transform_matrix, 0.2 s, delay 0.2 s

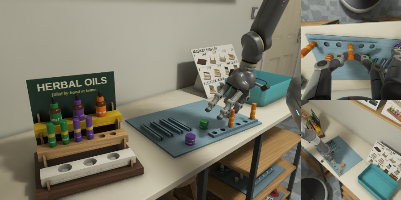R 290 -353 100, 18 -6 -98, 58 81 5, 14, tips 0 -20 175, 30 117 163, 0 18 177, -30 117 163. Base. Camera 297 629 475, 32 -89 -34, -94 -34 0
matrix: -0.795 0.581 0.176 0.290 0.580 0.812 -0.064 -0.353 -0.180 0.051 -0.982 0.100; gripper: 0.014; thumb: 0.000 -0.020 0.175; index: 0.030 0.117 0.163; middle: 0.000 0.018 0.177; ring: -0.030 0.117 0.163
base: 0.000 0.000 0.000

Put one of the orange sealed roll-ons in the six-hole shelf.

matrix: -0.822 0.540 0.179 0.303 0.540 0.840 -0.057 -0.338 -0.181 0.050 -0.982 0.147; gripper: 0.000; thumb: 0.000 -0.009 0.172; index: 0.030 0.105 0.171; middle: 0.000 0.002 0.171; ring: -0.030 0.105 0.172
